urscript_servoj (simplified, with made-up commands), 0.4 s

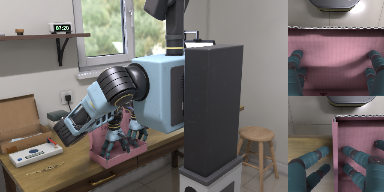R joints 56 39 -84 103 -119 81 155, 413 -125 21, 0 0 -100, -1 100 0, 22, tips 19 -19 130, 19 20 130, -19 20 130, -19 -19 130. L joints 48 19 -76 93 -130 90 160, 404 21 13, 0 0 -100, -1 100 0, 112, tips 19 66 131, 19 -66 131, -19 -66 131, -19 66 131. Torso joints 690. Base. Camera -535 673 584, 72 -65 -25, -67 -74 -3
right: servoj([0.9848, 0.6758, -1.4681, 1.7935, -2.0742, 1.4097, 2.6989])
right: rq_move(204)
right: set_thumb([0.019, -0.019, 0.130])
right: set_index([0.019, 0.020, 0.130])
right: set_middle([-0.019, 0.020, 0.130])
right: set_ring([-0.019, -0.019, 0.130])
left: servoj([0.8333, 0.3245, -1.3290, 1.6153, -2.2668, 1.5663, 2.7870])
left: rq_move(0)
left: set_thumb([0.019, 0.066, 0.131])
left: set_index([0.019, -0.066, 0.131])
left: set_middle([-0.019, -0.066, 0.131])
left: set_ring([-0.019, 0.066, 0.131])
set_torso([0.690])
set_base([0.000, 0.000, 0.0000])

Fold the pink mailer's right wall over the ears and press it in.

right: servoj([1.0005, 0.7043, -1.4411, 1.8292, -2.0353, 1.4243, 2.6893])
right: rq_move(206)
right: set_thumb([0.019, -0.018, 0.131])
right: set_index([0.019, 0.017, 0.131])
right: set_middle([-0.019, 0.017, 0.131])
right: set_ring([-0.019, -0.017, 0.131])
left: servoj([0.8250, 0.3213, -1.3356, 1.5957, -2.2709, 1.5497, 2.7785])
left: rq_move(24)
left: set_thumb([0.018, 0.061, 0.133])
left: set_index([0.019, -0.061, 0.133])
left: set_middle([-0.019, -0.062, 0.132])
left: set_ring([-0.019, 0.059, 0.133])
set_torso([0.689])
set_base([0.000, 0.000, -0.0004])
